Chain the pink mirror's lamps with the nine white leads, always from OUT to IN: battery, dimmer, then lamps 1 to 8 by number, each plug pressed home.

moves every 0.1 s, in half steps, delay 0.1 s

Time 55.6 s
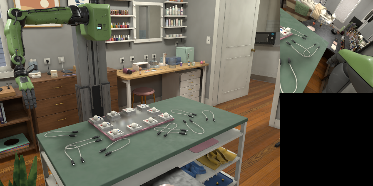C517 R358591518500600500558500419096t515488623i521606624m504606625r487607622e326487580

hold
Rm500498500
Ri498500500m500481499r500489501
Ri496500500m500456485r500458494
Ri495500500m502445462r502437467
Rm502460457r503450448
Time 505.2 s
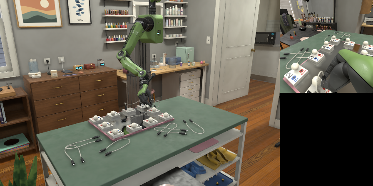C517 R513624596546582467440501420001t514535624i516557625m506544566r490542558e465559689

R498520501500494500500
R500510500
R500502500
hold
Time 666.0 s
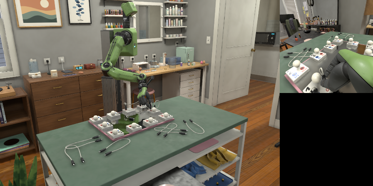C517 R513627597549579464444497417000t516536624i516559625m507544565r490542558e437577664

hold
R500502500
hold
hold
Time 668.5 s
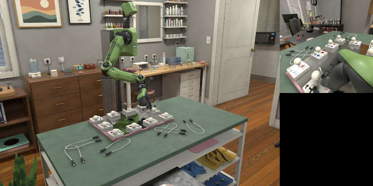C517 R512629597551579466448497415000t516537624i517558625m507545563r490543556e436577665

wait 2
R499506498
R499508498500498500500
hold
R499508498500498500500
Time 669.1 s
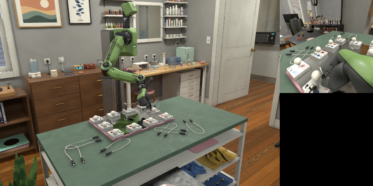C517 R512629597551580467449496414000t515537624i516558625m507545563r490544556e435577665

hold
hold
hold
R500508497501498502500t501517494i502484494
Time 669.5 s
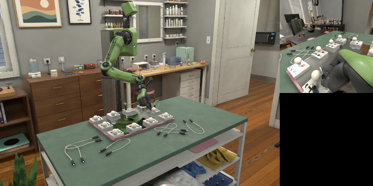C517 R512630597551579467450496414000t515537624i516558624m507545563r490544556e435577665

R499510498
R499510498501498502500i503483493
R499512498
hold
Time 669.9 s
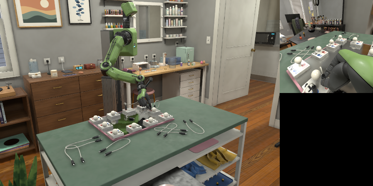C517 R512630597551580467451496413000t516538624i516558625m507545563r490544556e435577665

R500510497502498499500
hold
R500508497501500502500
hold
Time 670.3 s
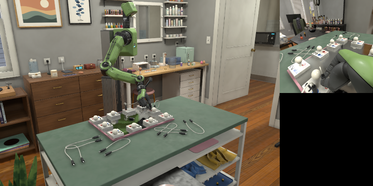C517 R512630597552579468452496412000t517538624i516557624m507545563r490544556e434576664

hold
Rt499516494i503484494
R500506497501502502500t499512496i502489496
Rt500504499i501496499
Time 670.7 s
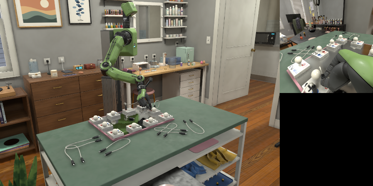C517 R512630597551579468451496413000t516538624i517557624m507545563r490544556e435577665

Rt500499500i499501500
Rt500498500i499502500
Rt500497500i499503500
Rt500497500i500503500
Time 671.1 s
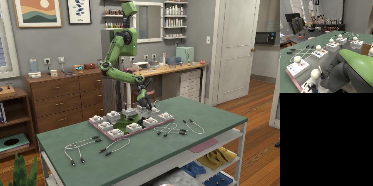C517 R512631596551580468451496413002t516535624i516559625m507545563r490544556e435577665

hold
Rt500497500i500500499m500500501r500499501
R500498500t500497500i500501500m500498504r500498505
R504492499500504500500t499497500i499502501m500499504r500497506
R506488498500506500500m499499507r500498507
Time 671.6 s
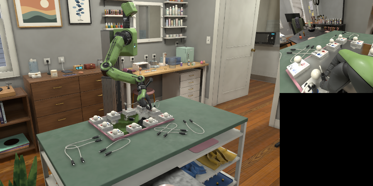C517 R512631596551580468451496413006t516531624i516561624m507544565r490542557e435577665

R506490498500506500500r500499505
Rm500501504r500500504
Rm500500502
R498500501i500501500m500500502
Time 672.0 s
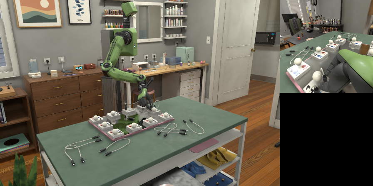C517 R513629596550580466448496415009t515530624i515564625m506543571r490540565e437578665

Ri500499500m500500503
Rt500505499i501494499m500500501
R501498502t499503500i500497500m500500501
Rt500504500i501496500
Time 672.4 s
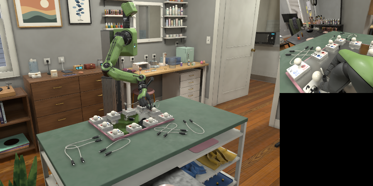C517 R513629596550580466448496415007t515530624i515562625m506543574r490540566e437578665

Ri500497501
Rt500503500i500496500
Rt500504500i500496500
Rt500502499i501495498
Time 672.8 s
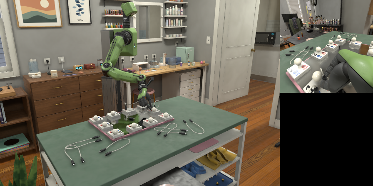C517 R513629596550580466448496415002t515534624i516559626m506543574r490540566e437578665

Rt501510497i502488496m500500498r500500498
Rt502517493i504481492m500500497r500500497
Rt502520493i503481492m500500497
Rm500500497r500500497
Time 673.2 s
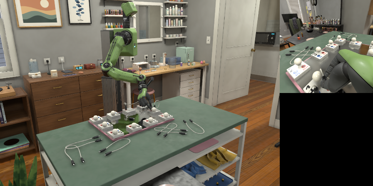C517 R513629596550580466448496415000t515535624i517556625m506543572r490541564e437578665

Rm500500497r500500497
Rt503519493m500500497
Rm500500497r500501497
R498502501
R498502501500498500500m500500497r500501497
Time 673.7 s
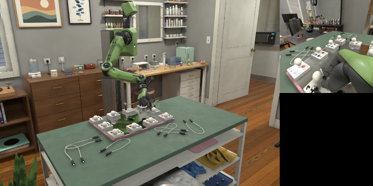C517 R513629596550580466448496415000t515535624i516556625m507544568r490541560e437578665

R500504500
R500506500500498500500m500500497r500501498
R500506500502498499500
hold
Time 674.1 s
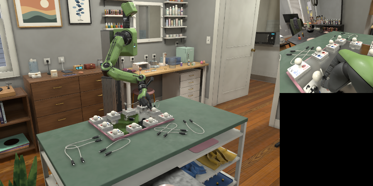C517 R513629596550580466449496414000t515535624i516556625m507544565r490542557e436578665

R500506500m500501499r500501499
R500506500501498502500
hold
hold
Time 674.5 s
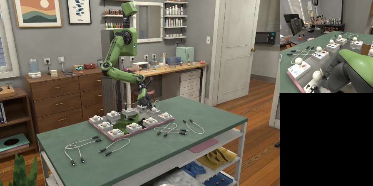C517 R513629596551579467449496414000t515535624i516556625m507545563r490543555e436577665

R497508500t503520492i504480491
R496510498t503522491i504478490
R496512498501498502500
R496514498
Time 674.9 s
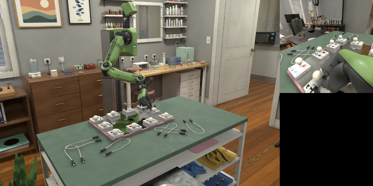C517 R513629596551579467450496413000t516536624i516556625m507545563r490543555e436577665

R496512498501498502500
hold
hold
R497514497t501523490i503476489
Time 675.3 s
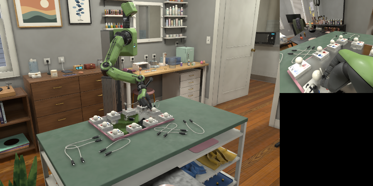C517 R513630596551579468451496413000t517536624i518556625m507545563r490543555e435577665

R496516495503498500500t501524490i503475488
R495518497
R495518497501498502500t502524490
hold
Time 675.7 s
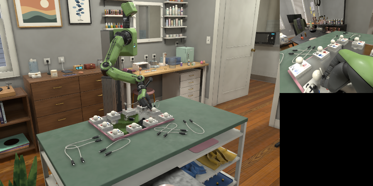C517 R513630596552579468452496412000t517536624i517556625m507545563r490543555e435577665

hold
hold
R499510498501500502500
hold
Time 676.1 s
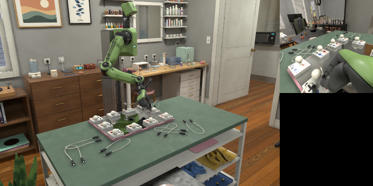C517 R513631596552579469453496412000t517536624i517556625m507545563r490543555e435577665

R500506497
R500504497t500519493i502480492
Rt500506498i500493498
Rt500499500i499501500
R502502496t499498500i497502499
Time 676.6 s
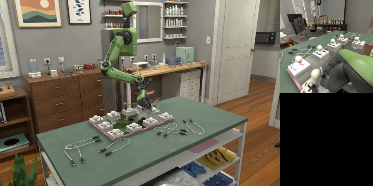C517 R512631596552579469453496412000t518536624i521557626m507545563r490543555e435577665

Rt500497500i499503499
Rt500496500i499504500
Rt499494500i498506500m500499505r500498504
Ri498505500m500498507r500497506
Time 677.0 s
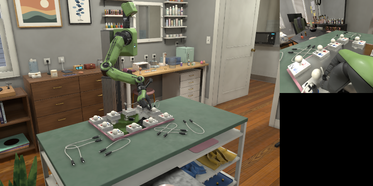C517 R513632596552580469453496412006t517532624i517560625m507545563r490543555e435577665

Rt499498501m500499507r500498507
Rm500499504r500499506
R498498501500500500500t499501500m500500502r500500504
R495488504497500500500t499500500m499500502r500500503
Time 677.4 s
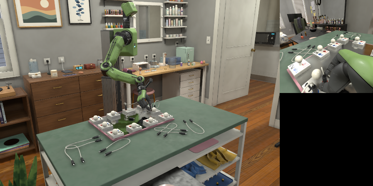C517 R513632596552580469453496412011t516528625i515565625m507543571r490540563e435577665

R489476506
R481460511493502501500m500500502
R473452517491500502500m500501502
R485458510491488508500
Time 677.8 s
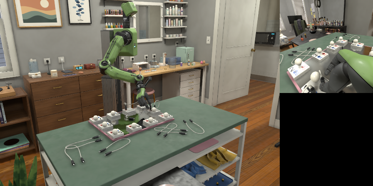C517 R510627597551579466452494412011t515528625i515566625m506543573r490540566e432572662

R500474500492476515500
R512482493490468519500
R514484491489466522500
R514482489488466520500
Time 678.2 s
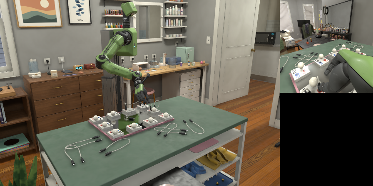C517 R509620598549581468466484407012t515528625i515566625m506543574r490540566e428561657

R514482489490468519500
R517480486490468519500
R517482486488468520500
R516482484488466520500
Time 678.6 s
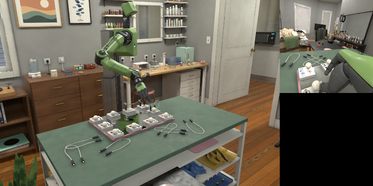C517 R512617595545585472491473404012t515528625i515566625m506543574r490540566e428554654

R516480484488466517500
R517480483488466517500
R516480482487468516500
R514482483487468516500
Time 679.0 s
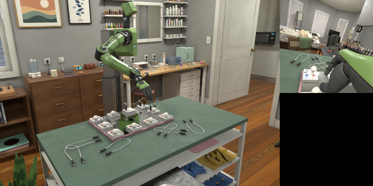C517 R515613592539588475518466408012t515528625i515566625m506543574r490540566e430546651

R514480483487466516500
R513480484487466516500
R511478485487466516500
R510478484487466516500
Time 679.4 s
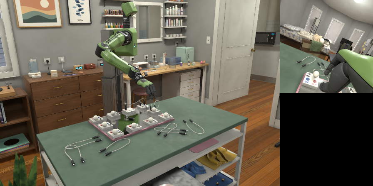C517 R518609588534591476543462419012t515528625i515566625m506543574r490540566e432540648

R508478485486466514500
R507480486487466513500
R505478488487464513500
R504480489487464513500
